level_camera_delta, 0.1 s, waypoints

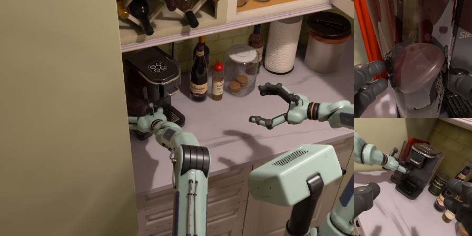R 291 1185 1311, -87 23 43, 35 -31 88, 100, tips 0 -62 177, 15 60 178, -15 60 178. L -162 1377 1480, -47 34 81, 87 0 50, 81, tips 0 53 177, 15 -51 178, -15 -51 178. Camera 1493, 0 69 72, 100 0 0

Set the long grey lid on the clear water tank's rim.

R499500500500500500501t500500500i500500500m500500500 L500500499500500500478t500488500i500512500m500512500
